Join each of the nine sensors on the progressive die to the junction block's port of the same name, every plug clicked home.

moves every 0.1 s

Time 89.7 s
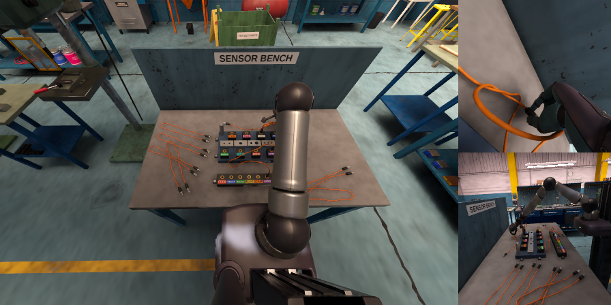C558 R583680424543590507485500599002t514536625i516561627m507544565r490542558l478541552e547570335 E500557

R499488499500500501500
R498476498499499503500
R496460496498498507500
R493448495497497512500
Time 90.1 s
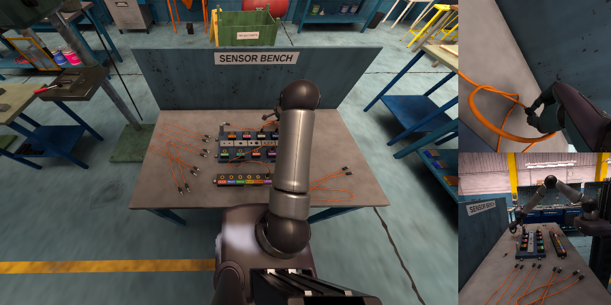C558 R582674424540591506484500599002t514536625i516561627m507544565r490542558l478541552e550566331 E500557

R491438494497497516500t501510497i501490497
R489432493496496518500t501511496i501488496
R486430492496495519500t502512496i502487496m500501499r500500499l501500499
R481432489495495520500t502514496i502486495r500501499
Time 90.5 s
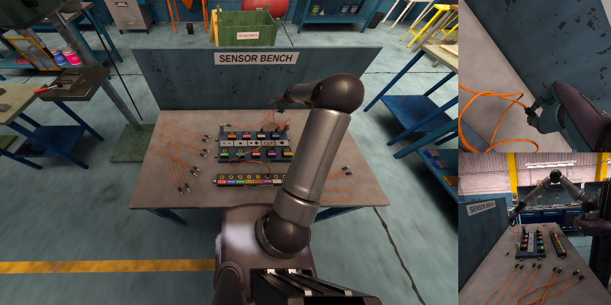C558 R578654422522597504480501598001t514536625i515560626m507544565r490542558l478541552e565555319 E500557

R472441485495495520500t502515495i503485494m500501498l500501499
R463452478495495520500t502516495i503483494r500501499
R459470466494495520500t502517494
R463485454494496519500
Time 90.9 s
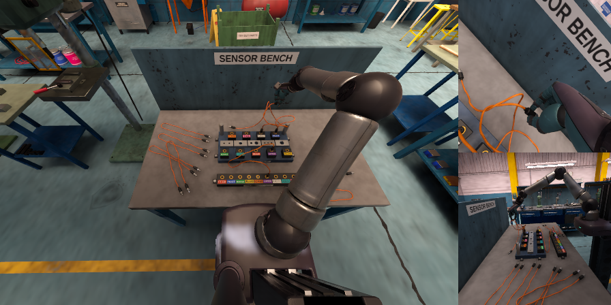C558 R568638417503600500475501597001t514536625i517560626m507545563r490543556l478542551e571549309 E500557

R475495443494496519500i501484494
R488499436494496519500
R498500438494496518500
R502500444494497516500
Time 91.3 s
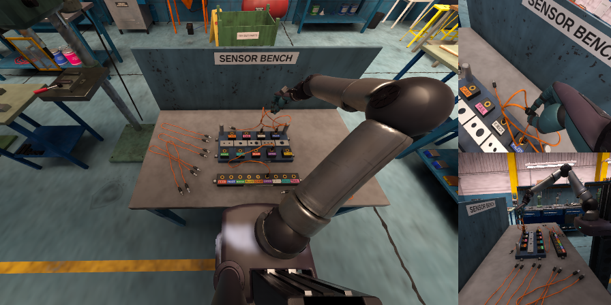C558 R560636396479597492469502595001t514536625i515560626m507545563r490543556l478542551e578544297 E500557

R503501457495497512500
R502501468496498509500
R501501481t503512496i502488496
Rt503508498i502491498
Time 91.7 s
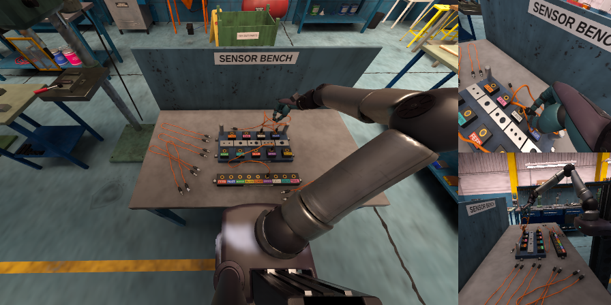C558 R560636384468594487467502594001t514536625i515560626m507545563r490543556l478542551e583544289 E500557

Rm500500501r500499501l501499501
Rt501508498i501490497m500499502
R500499499
hold
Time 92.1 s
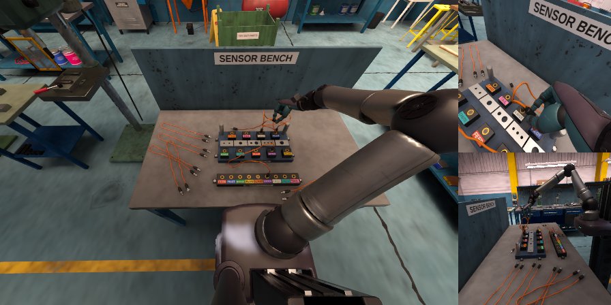C558 R560636383468594486467502594002t515535625i515560626m507544564r490542557l479541552e583544289 E500557

hold
R501499490499499502500
R502499480498499505500
R503500469497498508500
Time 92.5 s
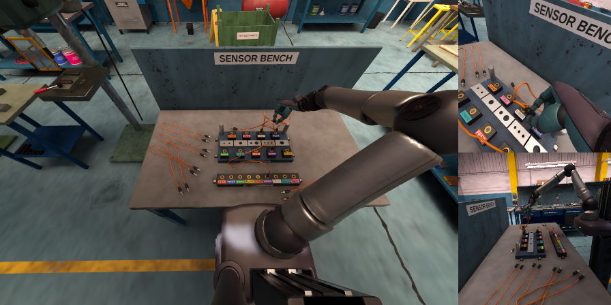C558 R560636381466593485466503594002t515535625i515560626m507544564r490542557l479541552e584543287 E500557

R504500461496498510500
R504501450495497513500
R505501440493496515500t499509497m499500501r500500501l500500501
R505501433492496517500
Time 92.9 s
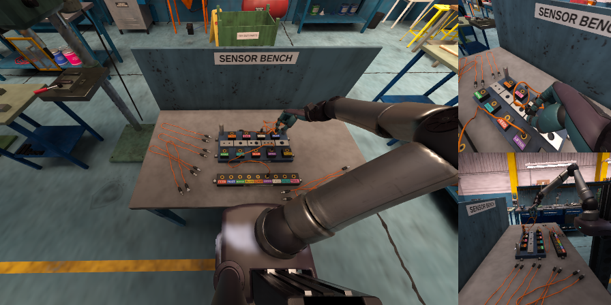C558 R561636365455587479463503593002t515535625i515560626m507544565r490542558l478541552e587543279 E500557

R506501430492496518500t500510497
R505504430491496518500t500511497i502489497m500500499r500500499l500500499
R505508431491495518500t500513496i502487496m500501499
R505519435491495518500t501514495i503486495m500501498r500501498
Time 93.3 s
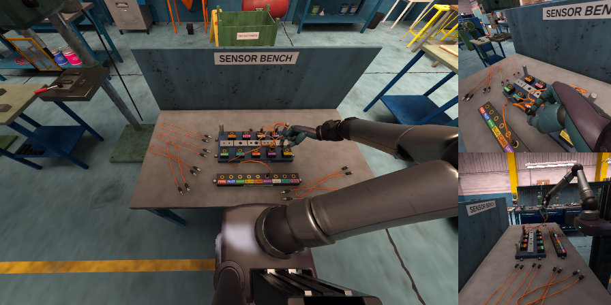C558 R562637342439573469458504591001t514536625i516560626m506544564r490542558l478541552e591543269 E500557

R505532441491496518500t502515495i503484494l500501499
R504547453490496518500t503516495i503483494
R503558465490496517500
R502563479490496516500
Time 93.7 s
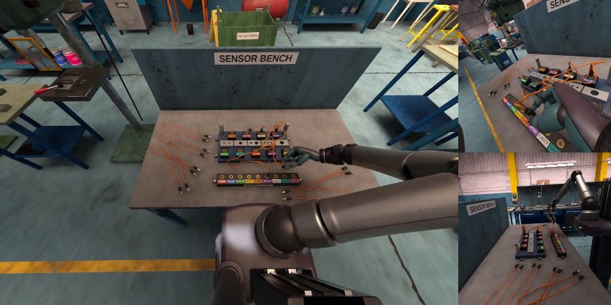C558 R563647326428558461454504589001t514536625i517560626m506545563r490543556l478542551e604555267 E500557

R501563490491496514500
R499553502493497510500
R499542511496498506500
R499526517
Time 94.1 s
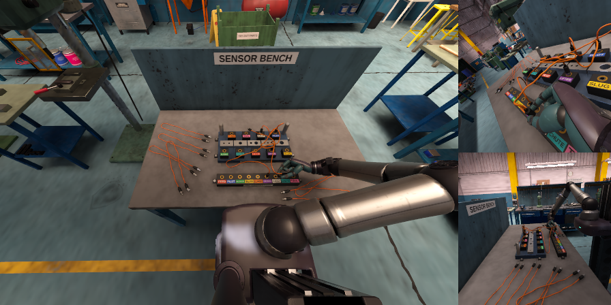C558 R563668323422540452450505586001t514536625i517560626m506545563r490543556l478542551e617576276 E500557

R499515517
R499506512t503512496i501488496m500500499
R499502506t502508497i500492497m501500500
Rm500500501l501499501
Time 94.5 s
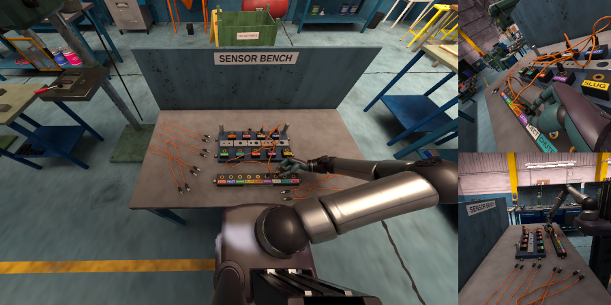C558 R564672328422540452449505586002t514536625i516560626m506545563r490543556l478542551e618581280 E500557

Rr500499501
Rm500499502
hold
R498500499500500498500
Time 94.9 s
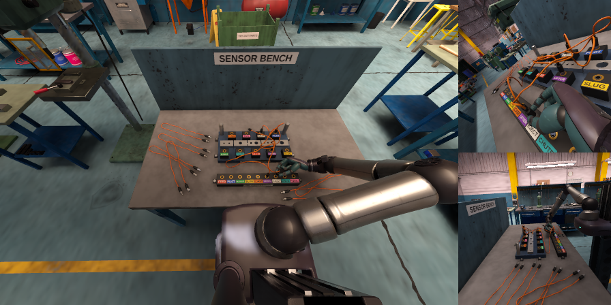C558 R564672328422540452449505586001t514536624i516560626m507544565r490542557l478541552e618581280 E500557

R496500498500499495500
R495500498501499492500
R495500498501499490500
R495501498501499491500
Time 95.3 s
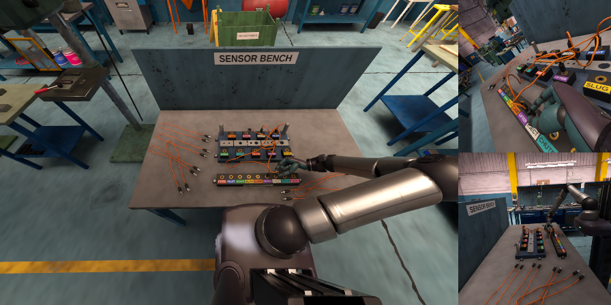C558 R563672328426547451449509586001t514536624i516560626m507544565r490542557l478541552e616577280 E500557

R496502499
R498503499
R499504500500500499500
R500504500501500500500
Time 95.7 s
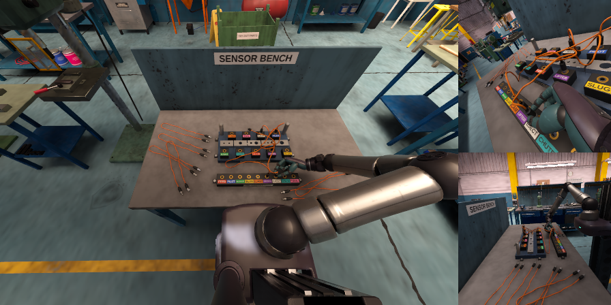C558 R562674328428549451449510585001t514536624i516560626m507544565r490542557l478541552e615575281 E500557

R501504500502500501500
R502503500503500501500
R503504501504500502500t501511497i501491498
R502503501504500502500t501513496i501489497m500501499
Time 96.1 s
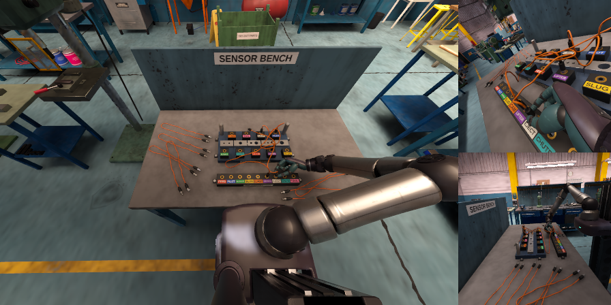C558 R563674328427550452449507586002t515536625i516560626m507544565r490542557l478541552e616577281 E500557

Rt501514496i502487496r499501499l500501499
R501501499t501514496i503485495m500501498
Rt501515495i503484494
Rt500516495i502483494r500500499
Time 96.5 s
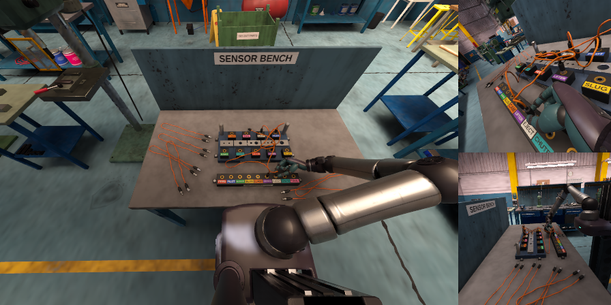C558 R563675328427550454449504586001t516536625i516560626m507545563r490543557l478542551e617579280 E500557

hold
R500500499500500499500t500519493i503481493
R500500499502500496500t502528488i505473488
R499500499504500493500t502529487i506471487
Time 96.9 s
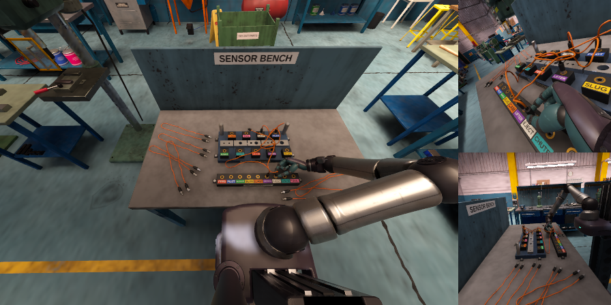C558 R563675328428552454449504586001t516537625i516560626m507545563r490543556l478542551e617578280 E500557

R499500499506500491500i505470486
R499500498507500491500
R500502498507500494500
R501504498507500498500
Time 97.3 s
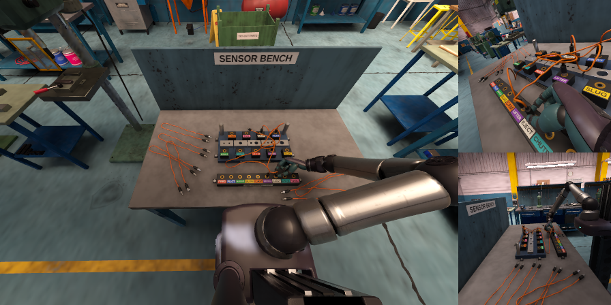C558 R563675328432561458449502586000t516537625i516559626m507545563r490543556l478542551e616574277 E500557

R503505498507500501500
R503507498507500503500
R503507498507500503500
R502508498506500503500t500529486
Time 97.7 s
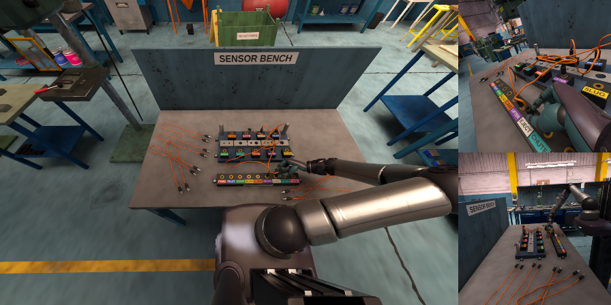C558 R564676328430561463449494586000t517537625i516559626m507545563r490543556l478542551e618577274 E500557

hold
hold
hold
R499502499496500496500t499528487
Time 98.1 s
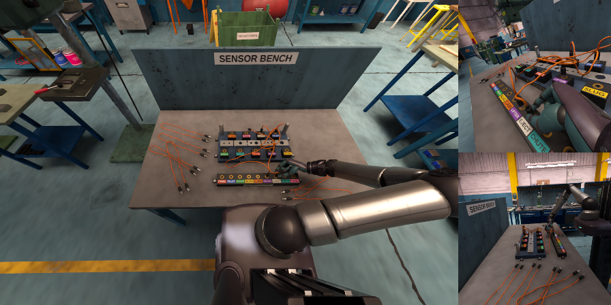C558 R564677328429561464449491585000t517538624i516560626m507545563r490543556l478542551e619580273 E500557

R499499500492500494500
R498498500489500492500
R498497501490500493500
R499498500493500495500
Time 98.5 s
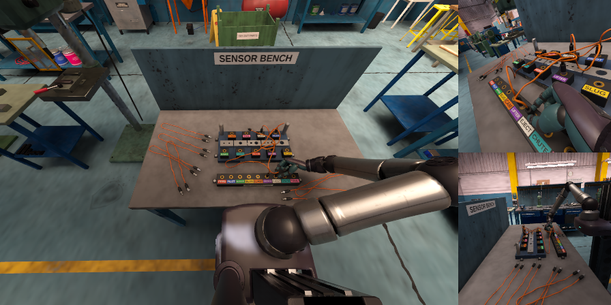C558 R564676328434561457449504586000t514537624i516560626m507545563r490543556l478542551e616574277 E500557

Rt501525489i505473488
Rt500517494i503481493r500501499
Rt501513496i503484495
hold
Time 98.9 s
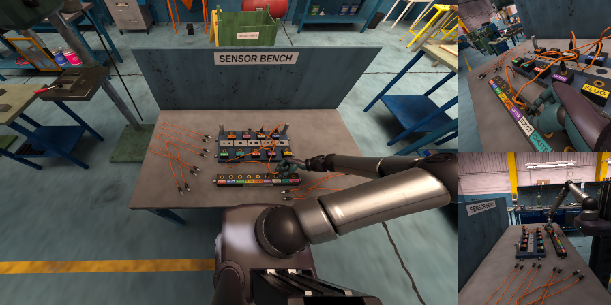C558 R564676328434561456449506586000t513537624i516560626m507545563r490544556l478542551e614572278 E500557

hold
Rt501507498i501492498
Rt500500499i499500500
Rt500498500i499502500
Rt500496500i499504499
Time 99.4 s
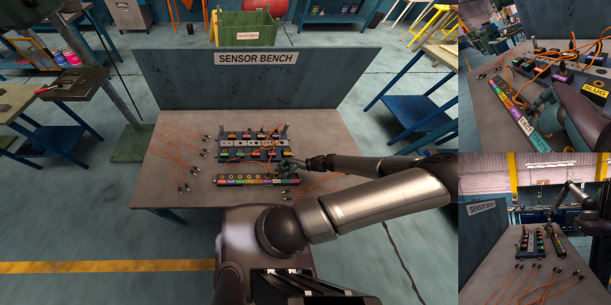C558 R564676328434561456449506586003t513536624i516562627m507545563r490544556l478542551e614572278 E500557

Rt501492500i500506499m500500502r500498502l500499501
Ri499506499m500501504r500499503l501498505
Rt501496500i499501500m500499504r500498506l500499503
Rt501499500m499498507r500499504l501498504
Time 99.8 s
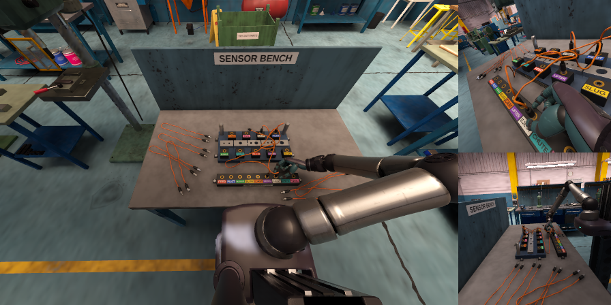C558 R564676328434562456449506586012t514528624i515567626m507545567r490541560l478540554e614572278 E500557

R502495501r500497504l501498503
R506488505m499501504r500498504l501498503
R510475510501498499500m500500502l500500502
R510462514504495497500m500500502
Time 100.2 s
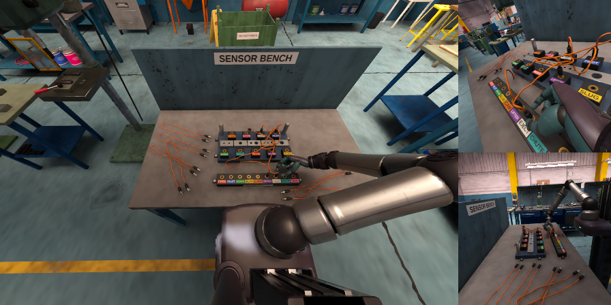C558 R566671330435562456448506585011t514528624i515566626m506544572r490539564l479538558e613570278 E500557

R506450515507490494500m500500502r500501501l500500501
R501442515510487493500m500500502r500501501l500500502
R495437517512485492500r500501501
R491436521513484492500
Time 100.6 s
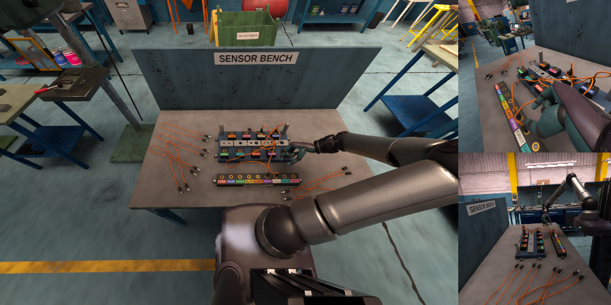C558 R567652336448572455436502577011t514528624i515565626m506543574r490540566l478539560e605558277 E500557

R486441528513484493500
R482450537513484493500
R479462546514484494500
R477475553514485495500
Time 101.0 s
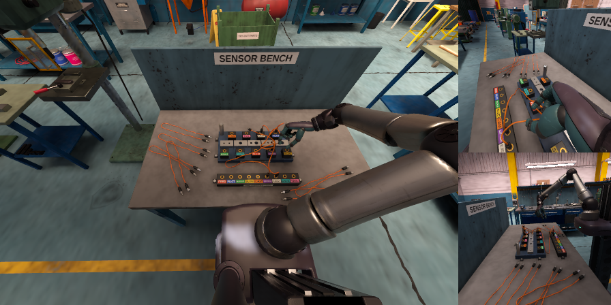C558 R562636349463583459423496563011t514528624i515565626m506543574r490540566l478539560e596550280 E500557

R475485557515485496500
R474493559515485496500
R474497560515485497500
R474499560515486497500
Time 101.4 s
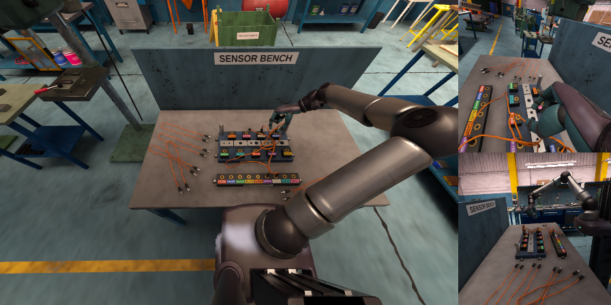C558 R554634370473591468413491548011t514528624i515565626m506543574r490540566l478539560e595555293 E500557

R474499560516486498500
R475499560516487499500
R475503559516487500500
R476509557516487500500
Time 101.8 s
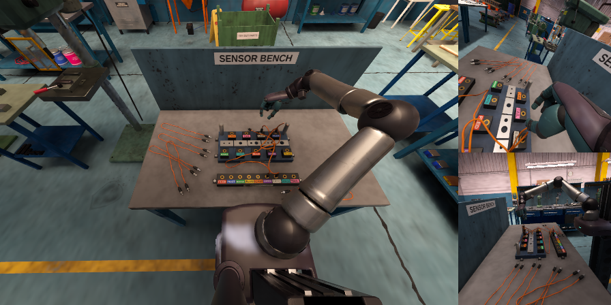C558 R546635391478596481406484531011t514528624i515565626m506543574r490540566l478539560e592564309 E500557

R478520553516487501500
R480533547516487501500
R484545538515487502500
R488555527515487503500
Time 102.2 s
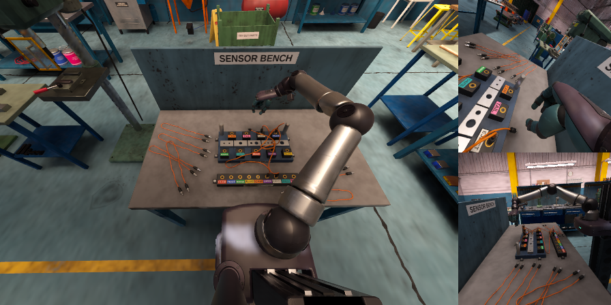C558 R540646407478597494403479512011t514528624i515565626m506543574r490540566l478539560e587578323 E500557

R492560519515488504500
R494561512515489504500
R495556508513490504500
R496548504510492503500
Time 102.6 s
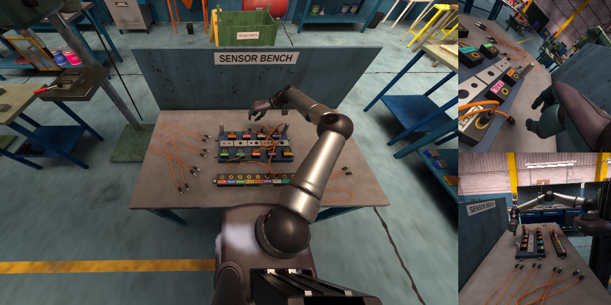C558 R538666412473596507404474496011t514528624i515565626m506543574r490540566l478539560e587594330 E500557

R497538501507495502500
R498529497
R498519495
hold
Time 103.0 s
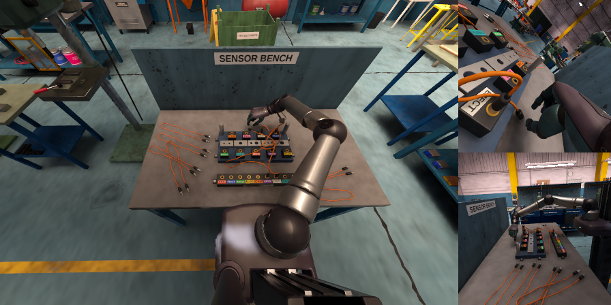C558 R537676412472595510404473492011t514528624i515565626m506543574r490540566l478539560e588601331 E500557

hold
hold
hold
R500505498
R499511497
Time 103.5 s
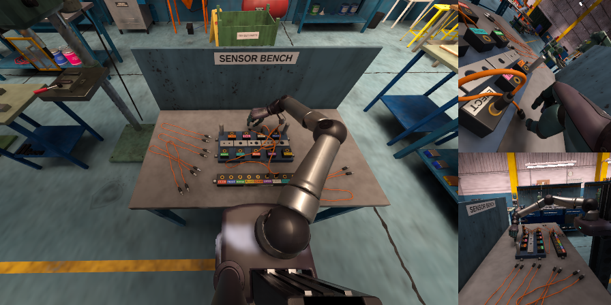C558 R537677411472595510404473492011t514528624i515565626m506543574r490540566l478539560e588602331 E500557

R498516495
R497516494
R497514494
R497510494
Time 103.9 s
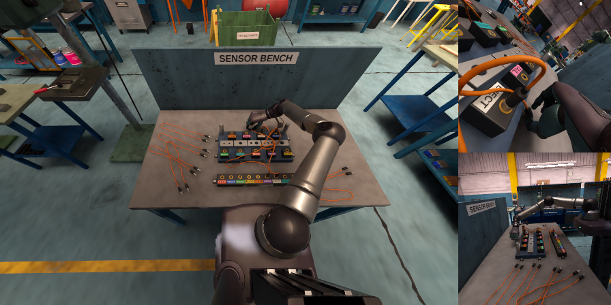C558 R536683410472595510404473492011t514528624i515565626m506543574r490540566l478539560e589604331 E500557

R498506496
hold
hold
hold
Rt501505500i501493500
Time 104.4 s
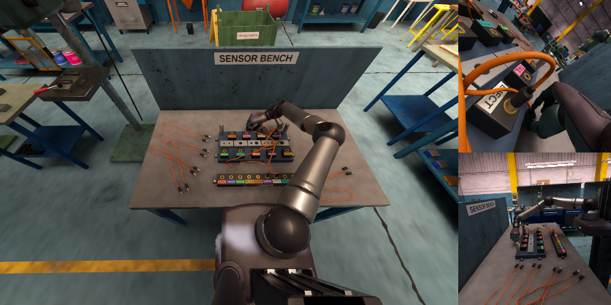C558 R536684409472595510404473492011t514529624i515565626m506543574r490540566l478539560e589605331 E500557

hold
Rt501505500i501493500
Rt500504500i501493500
Rt500504499i501494498l501500499
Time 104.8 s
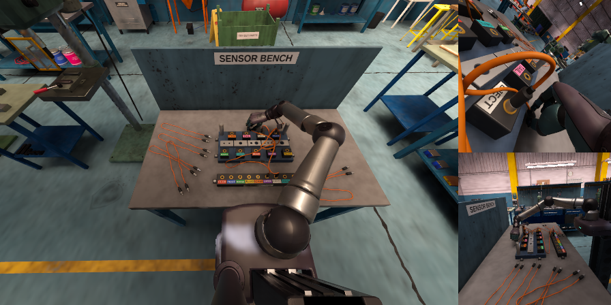C558 R536684409472595510404473492004t515532625i516559627m506543574r490540566l478539560e589605331 E500557

Rt501510496i502488495m500500497r500500498l501501498
Rt502517494i503483493r500500497l501500497
Rt502518494i503483493m500500497r500500497l501500497
Rm500500497r500500497l501500497
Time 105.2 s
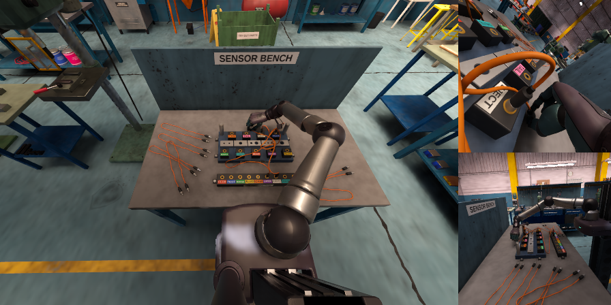C558 R536684409472595510404473492002t515533624i517557626m506544571r490540563l479539557e589605331 E500557

Rm500500497r500500497
Rm500500497r500500497l500500498
Rm500500497r500500497l500500498
hold
Rm500500497r500501497l500501498
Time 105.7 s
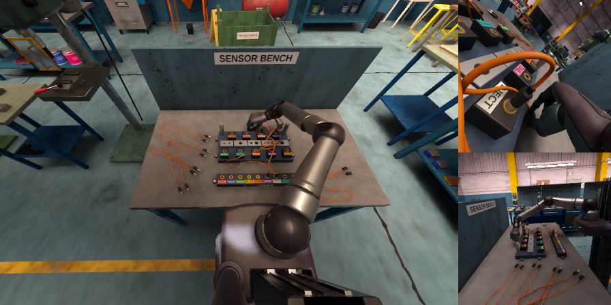C558 R536684409472595510404473492002t515533624i517557626m506544567r490540559l479539553e589605331 E500557

R500498499
R500495499t503517494m500500497
R500492499m500501498r499501499l500501499
R500489499
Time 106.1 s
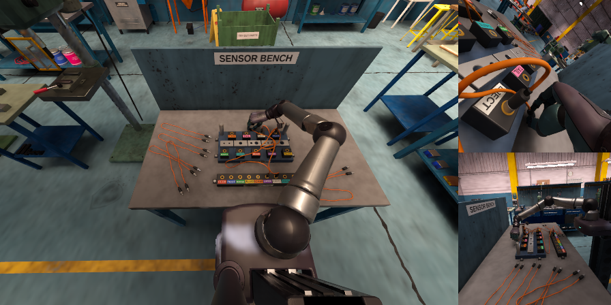C558 R536682409472595510404473492002t515534624i517557626m506544563r490541557l478541552e589604331 E500557

R500487498
R499486498r500502499l500501499
R499487499
R499491499
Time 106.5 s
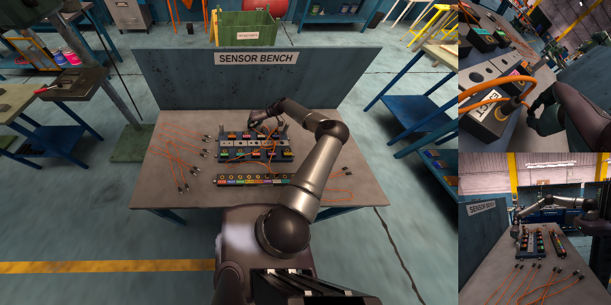C558 R535679409472595510404473492002t515534624i517557626m506545563r490543556l478542551e589601330 E500557

R500495499500500501500
hold
hold
hold
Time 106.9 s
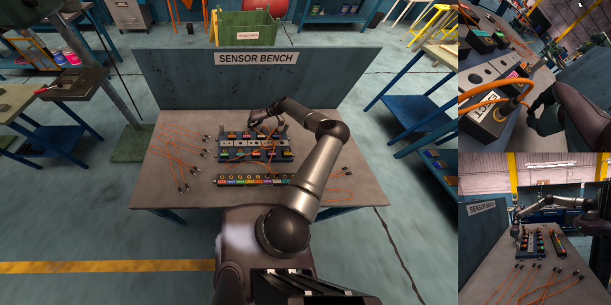C558 R535677409471595510404472492002t515534624i517557626m506545563r490543556l478542551e589601330 E500557

R500488498500499499500
R499476497499498499500
R499459494496494497500
R498449491492491496500
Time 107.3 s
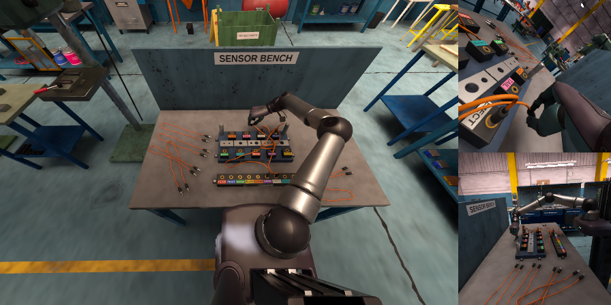C558 R535669408473596507404474489002t515534624i517557626m506545563r490543556l478542551e589597330 E500557

R497440488490488494500
R496435485488487493500
R495434479488487492500
R494437472488487492500
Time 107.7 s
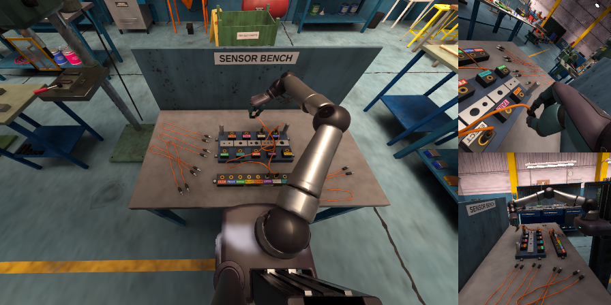C558 R535651404479598493405478479003t515534624i517557626m506545563r490543556l478542551e581587331 E500557

R493449459488487492500
R491462448488487491500
R487479439488487491500
R483490435488487490500
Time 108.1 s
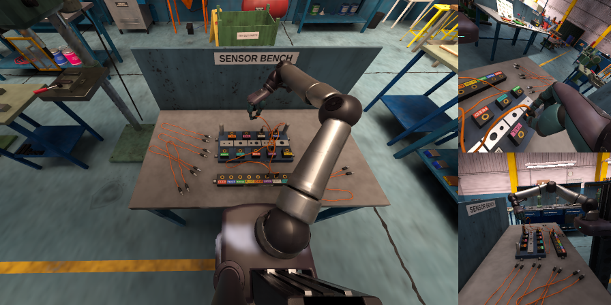C558 R531636385493597476407485466002t515534624i517557626m506545563r490543556l478542551e578574327 E500557

R477498434488487490500t504517494
R473500435489487490500
R469500436489488490500e489478490
R467500437490488489500
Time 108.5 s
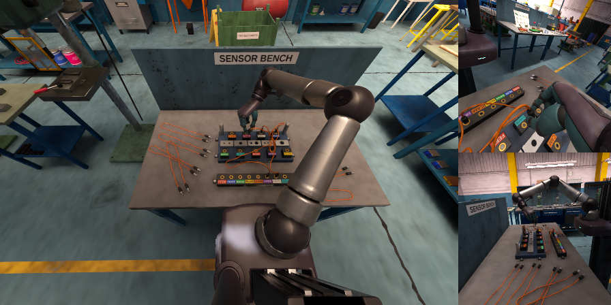C558 R523636363509593464412491454003t516533624i517557626m506545563r490543556l478542551e576564322 E500557

R466501438490488489500
R465503438491488489500
R465510439491489489500
R467520442492490488500
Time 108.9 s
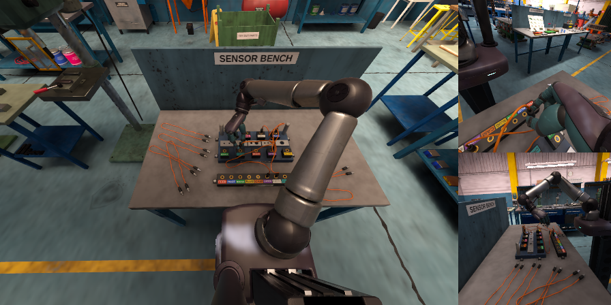C558 R512638342527586457418497443003t516533624i517557626m506545563r490543556l478542551e569558321 E500557

R472535450492490488500
R478548461492490488500
R484557472493490488500
R489561480494491488500
